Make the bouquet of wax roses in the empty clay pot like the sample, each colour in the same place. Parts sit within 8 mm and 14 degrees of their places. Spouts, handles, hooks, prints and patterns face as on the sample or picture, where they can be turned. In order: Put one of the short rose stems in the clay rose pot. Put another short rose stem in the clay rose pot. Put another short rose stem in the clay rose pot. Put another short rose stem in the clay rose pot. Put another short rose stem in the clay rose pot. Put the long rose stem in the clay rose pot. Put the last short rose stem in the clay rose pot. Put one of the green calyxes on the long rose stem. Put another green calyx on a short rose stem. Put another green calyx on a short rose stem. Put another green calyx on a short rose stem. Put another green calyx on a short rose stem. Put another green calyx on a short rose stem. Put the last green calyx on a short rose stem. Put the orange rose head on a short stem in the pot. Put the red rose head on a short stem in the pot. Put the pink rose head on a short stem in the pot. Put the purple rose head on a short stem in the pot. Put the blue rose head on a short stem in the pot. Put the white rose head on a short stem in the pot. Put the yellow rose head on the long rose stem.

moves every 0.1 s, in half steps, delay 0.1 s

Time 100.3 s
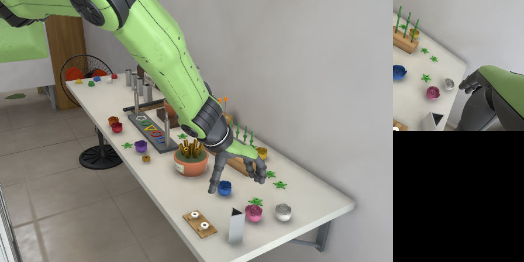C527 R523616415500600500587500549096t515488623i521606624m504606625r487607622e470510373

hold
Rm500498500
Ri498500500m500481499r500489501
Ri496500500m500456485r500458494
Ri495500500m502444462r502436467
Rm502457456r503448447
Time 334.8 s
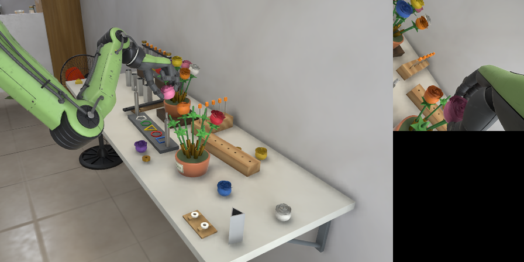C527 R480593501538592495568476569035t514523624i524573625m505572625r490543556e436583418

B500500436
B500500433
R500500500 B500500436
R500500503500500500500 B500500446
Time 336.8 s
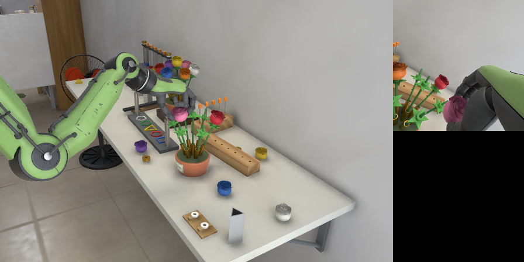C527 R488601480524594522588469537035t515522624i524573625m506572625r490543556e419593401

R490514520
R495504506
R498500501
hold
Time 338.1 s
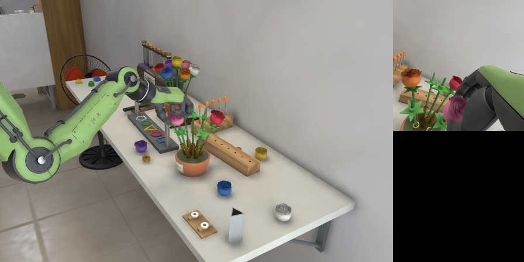C527 R487608484522593530588468534035t515522624i524572625m506572625r490543556e416594402

R502510503
R502510503500498500500
R501510504
R501510504500498500500
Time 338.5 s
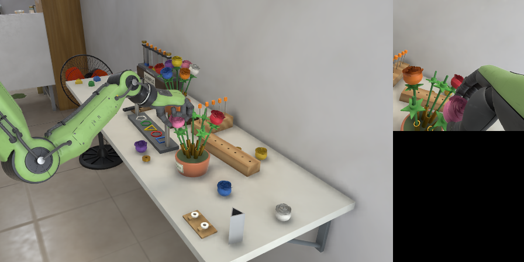C527 R487609485522593530588468536035t515522624i524572625m506572625r490543556e416595402

R502512503
R505516504
R506518505500498500500
R506518505
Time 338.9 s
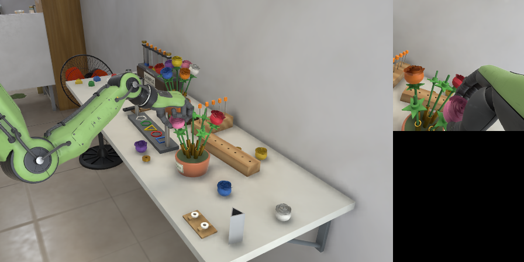C527 R487611485522593531587467536035t515522624i524572625m506572625r490543556e415595403

R505518504498498501500
R504516505
R504518505498498501500
R505518504
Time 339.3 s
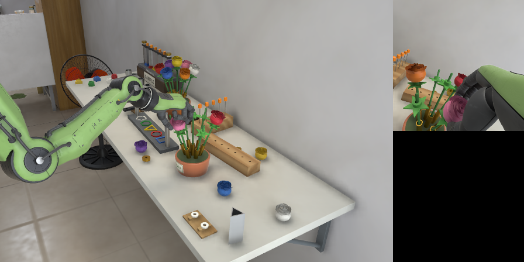C527 R488613486522593531587467537035t515522624i524572625m506572625r490543556e415595404

R505518504
R505518504498498501500t503526492
hold
R503502500500500500500
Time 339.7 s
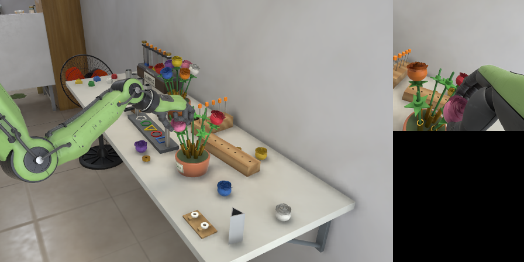C527 R488614487522592531586466538035t515522624i524572625m506572625r490543556e415595404

R503502500
R503504500498500501500
hold
hold
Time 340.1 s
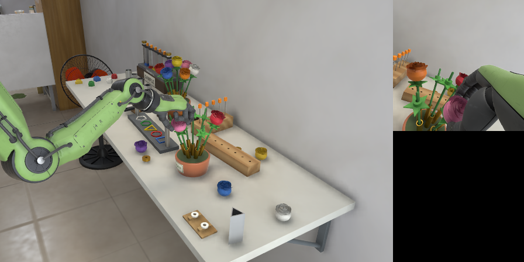C527 R488614487522593530586467538035t515522624i524572625m506572625r490543556e415595404

hold
R500504500t502519495i498489498m500490497
Rt501506499i500497499m500497499
Rt500499500i500501500m500501500
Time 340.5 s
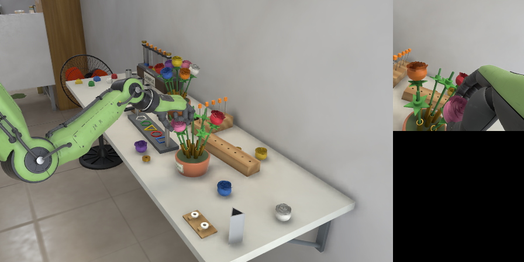C527 R488614487522593530586467538037t515521624i524573625m506572625r490543556e415595403

Rt500498500i500502500m500502500
Rt500497500i500503500m500503500
Rt500496500i500504500m500504500
Rt500492500i500509500m500509500r500498505
Ri500506500m500507500r500499505
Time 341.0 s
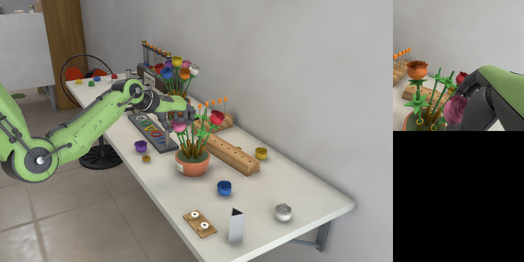C527 R488614487522593530586467538043t515518624i524576625m506576625r490543556e415595403

Rr500500507
Rr500499506
hold
Rr500499503
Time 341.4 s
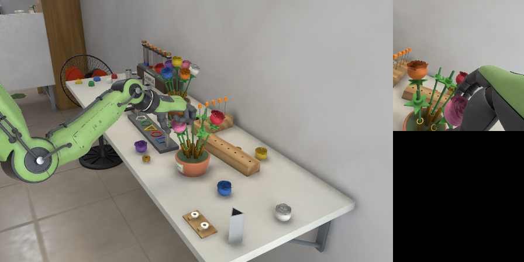C527 R488614487522593530586467538056t515512624i524582625m506583625r490541564e415595403

Rt500500501
hold
hold
R497478492501504502500
R490456487501506502500t500498500i500502501m500502501
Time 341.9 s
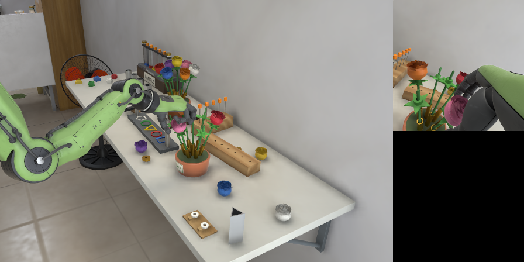C527 R488614486522593530587467538056t515511625i524582625m506583625r490540566e415595403

R483440491498504501500
R472438504496498501500i500502500
R455460543490486500500
R440490580484472502500
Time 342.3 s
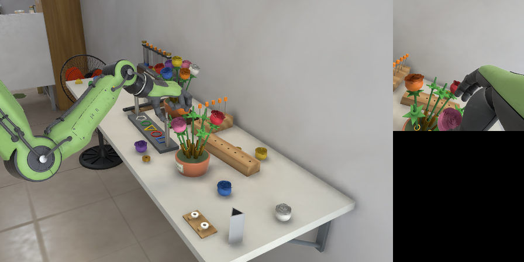C527 R484602486522593528587468538060t515510625i524584626m506584626r490540566e416594404

R436524600481466508500
R440550602480466510500
R442566598481468512500
R444572591483468511500
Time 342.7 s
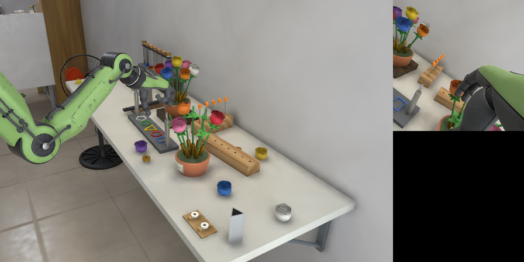C527 R469610508509598517575482564060t515510625i524584625m506584626r490540566e406595429

R446578587483468511500
R448580583483468508500
R453582572484470505500
R459580558486472501500
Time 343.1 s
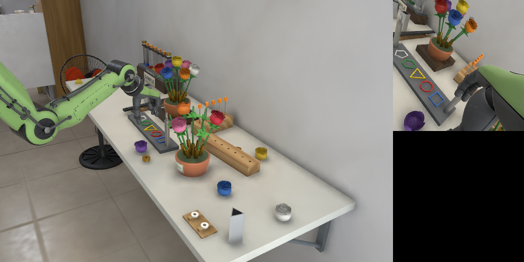C527 R457628525500600505558496582060t515510625i524585625m506584626r490540566e402591443

R473566537490480500500
R486548518494490499500
R493526508497496500500
hold
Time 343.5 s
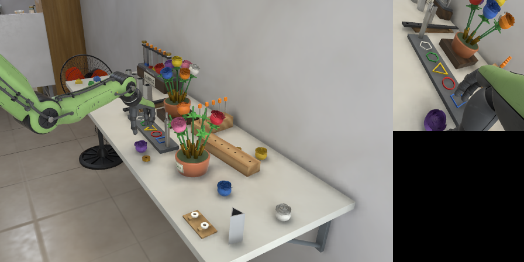C527 R453639530500600499549501587060t515510625i524585625m506584626r490540566e402588448

hold
hold
R495520504502500499500
R491542507502498499500
R489558506
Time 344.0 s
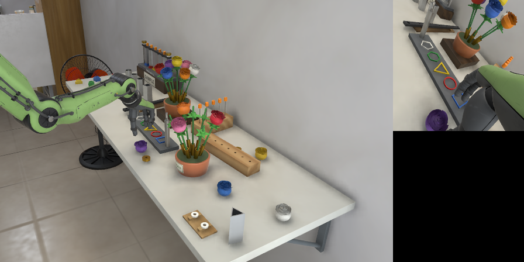C527 R453640531500600500549500587060t515510625i524585625m506584626r490540566e402588448

R494560505
R498554501
R501540502500502500500t500503500i500497500m500497500
R500528500t500507499i499496500m500496499r500500499
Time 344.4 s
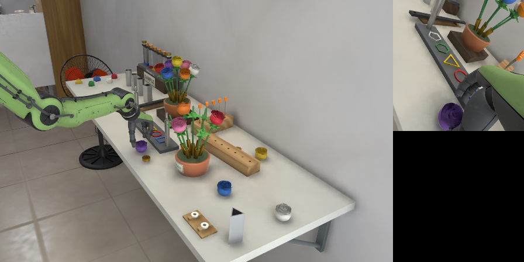C527 R451653532500600500548500588060t515510625i524585625m506584626r490540566e403587450

R499522498t500502500i500497500m500497500r500499500
R500512500t500508499i499495500m500495499r500500499
Rt500498500i500500501m500501500r500500501
Ri500501500m500501500
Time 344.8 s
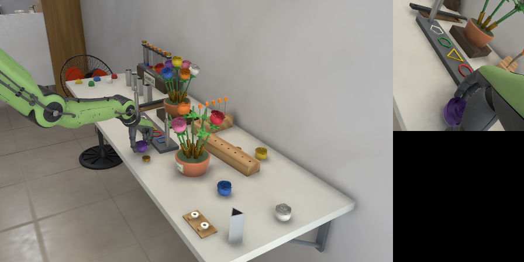C527 R451658532500600500549500587049t515516624i523580625m506579625r490540565e404585451

Rt500502500i500496500m500496500
Rm500495500
Ri500495500m500495500
Rt500504500i500495500m500495500
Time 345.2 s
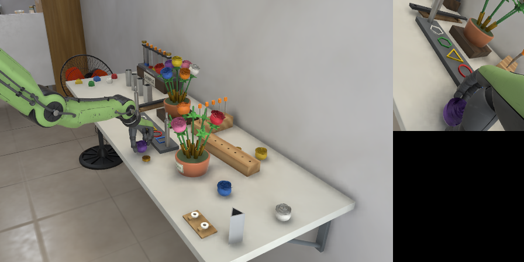C527 R451657532500600500549500587046t515516624i523577625m506577625r490540566e404585451

Rt500504500i500495500m500495500
Rt500499500i500495500m500495500
Rt500504500i500498500m500498500
Rt501516497i499493498m500494498r500500497
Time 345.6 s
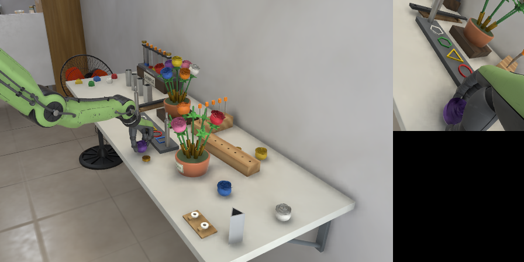C527 R451657532500600500549500587040t515518624i524573626m506573625r490540566e404586451

Rt502528493i499489497m499491496
Rt502529492i499487497m499488496r500500497
Rt502528492i499485496m499486495r500500497
Rr500500497
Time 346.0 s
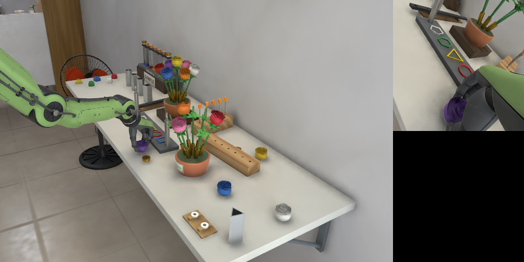C527 R451658532500600500549500587036t515522624i524572625m506572625r490540563e404586451

Rt502526493r500500497
Rr500500497
hold
R500496500i498485497m500487496r500501497
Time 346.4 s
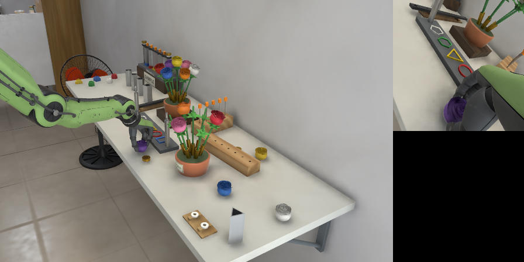C527 R451657532500600500549500587035t515521624i524572625m506571625r490540559e404586451

R500478500
R502456499
R511430489495506506500r500501499
R520410477489516516500
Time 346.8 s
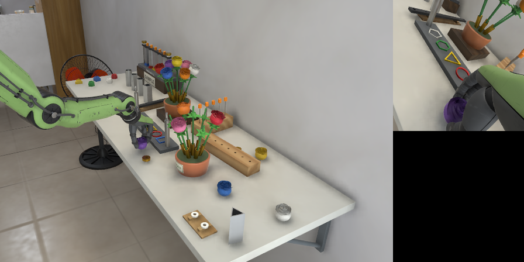C527 R452653532500600500549500587035t515521624i524572625m506572625r490541557e403587450

R531398465488524520500
R536396459486532521500r500501499
R540396451486538521500
R543396448488544520500
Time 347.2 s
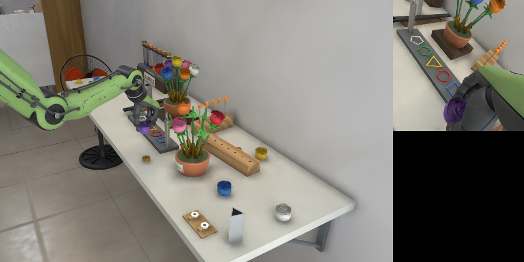C527 R458629524484598493564516575035t515521624i524572625m506571625r490543556e410585449

R547400443491550517500
R550406441492554516500
R556416441494558512500
R561426442497562510500
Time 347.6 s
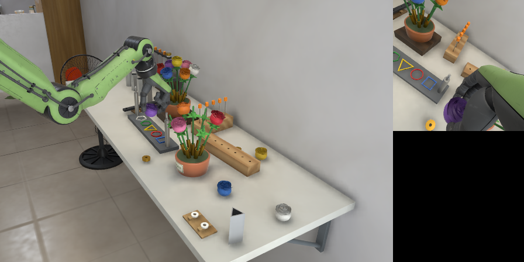C527 R467609512470595496584529546035t515521624i524572625m506571625r490543556e420580447

R565440444498562507500
R568452444501562504500
R574466442501562502500
R579478441503560498500
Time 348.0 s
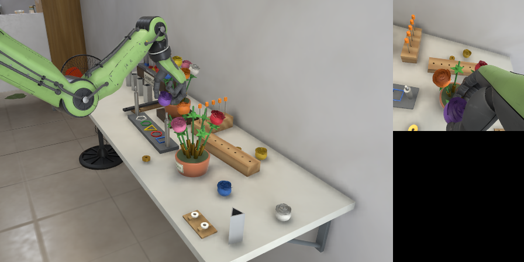C527 R479598502467594509594533509035t515521624i524572625m506571625r490543556e429576444

R583494438505560496500
R586508435505560494500
R579522436505552494500
R567532443504542495500
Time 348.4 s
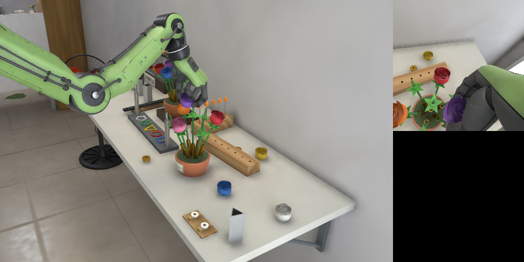C527 R497596490476594525589531468035t515521624i524572625m506571625r490543556e438571437

R546536459504528495500
R526532475501514494500
R509518488500504497500
R502504496
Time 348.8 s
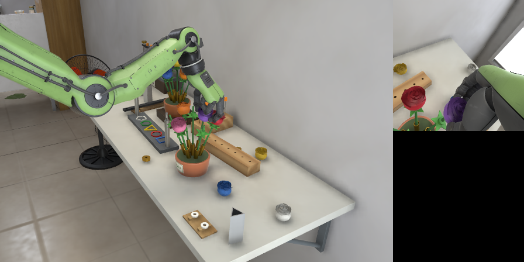C527 R509603482486594531581529449035t515521624i524572625m506571625r490543556e441571432

hold
hold
R500500500
R498504501
R500508503
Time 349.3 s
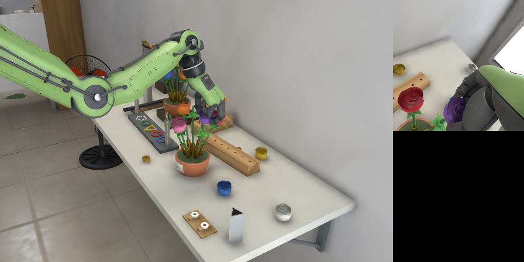C527 R509604481486594532581529449035t515521624i524572625m506571625r490543556e440571432

R498510504502500499500
R499510506
R498510504
R498510504500498500500
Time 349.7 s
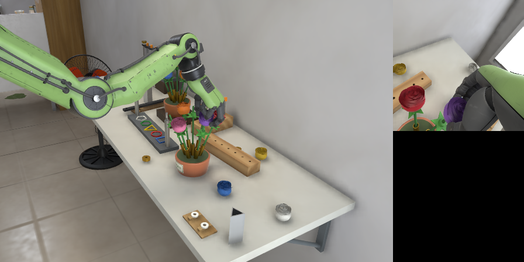C527 R509606482487594532581529449035t515521624i524572625m506571625r490543556e440572432

R498510504500496500500
R498510504
R498510504502498499500
R498510504502498499500
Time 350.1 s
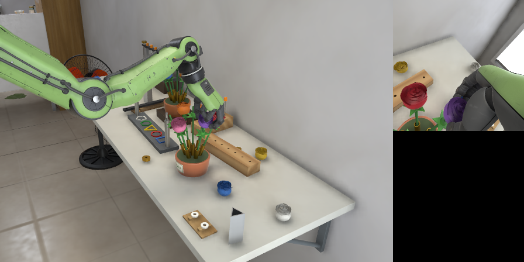C527 R509608483486594532582529451035t515521624i524572625m506571625r490543556e439573432

R498508504502496499500
R498508504
R495510504502496499500
R496514505
